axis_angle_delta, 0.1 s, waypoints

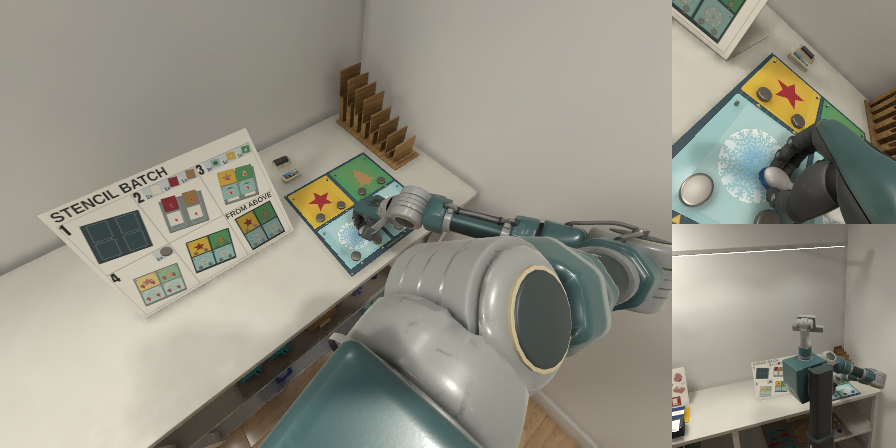R 303 -419 23, 0 0 -100, 98 -19 0, 16, tips 16 27 125, 25 58 126, 7 59 126, -10 43 56, -22 42 51. Base. Head -49 57. Camera 95 -58 674, 36 -41 -84, -76 -66 0

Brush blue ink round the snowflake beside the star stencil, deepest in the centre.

position: 1.0 -0.7 0.0; rotation: -0.75 -0.53 -0.39 0.1; gripper: 0.1; thumb: 0.4 2.6 -0.9; index: -0.4 -1.9 -0.8; middle: 0.0 -0.4 -0.2; ring: 0.0 0.0 0.0; little: 0.1 0.0 0.1
base: 0.0 -0.1 0.0
head: -0.5 0.0
